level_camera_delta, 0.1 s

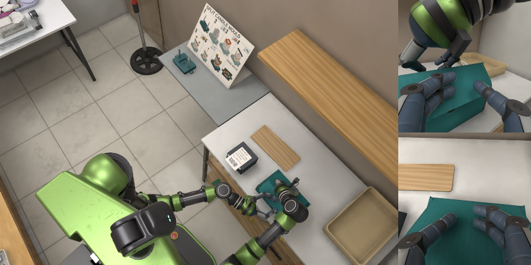R 423 1338 385, 41 80 45, 74 -1 -67, 26, tips 0 -22 145, 12 21 147, -12 20 146. L 343 1326 298, 99 10 7, 7 0 -100, 25, tips 0 22 146, 12 -21 147, -12 -20 146. Base. Camera 2271, 1 90 44, 100 -1 0

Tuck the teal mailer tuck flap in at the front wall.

R499502496500500500501t500500500i500500500m500501500 L510524507500500500501i500500500m500500500 B500500500
